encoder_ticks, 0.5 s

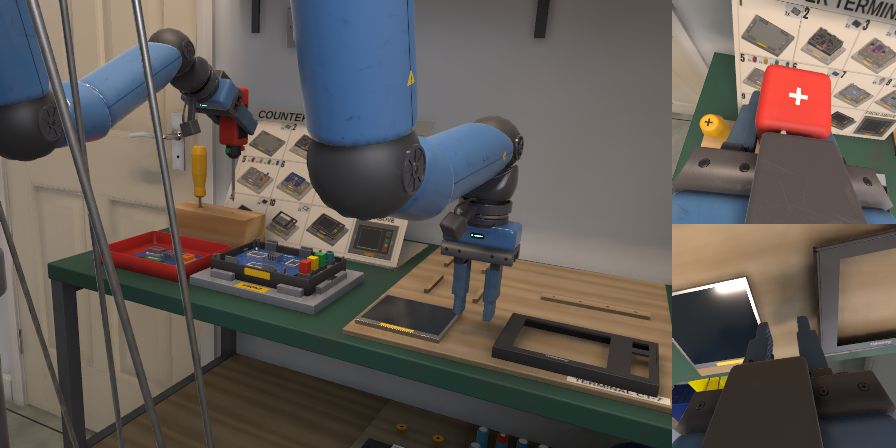R joints 6 7 88 0 -95 -6, 478 -258 48, 0 0 -100, 0 -100 0, 30. L joints 8 8 105 8 -58 -10, 655 269 245, 83 -1 -56, -2 -100 -1, 46. Torso joints 823. Base. Camera -306 -431 357, 87 43 -25, 46 -89 4
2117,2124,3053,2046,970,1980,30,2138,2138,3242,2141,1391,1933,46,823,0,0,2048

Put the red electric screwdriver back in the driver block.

2117,2124,3052,2046,970,1980,30,2144,2145,3206,2148,1419,1922,36,823,0,0,2048
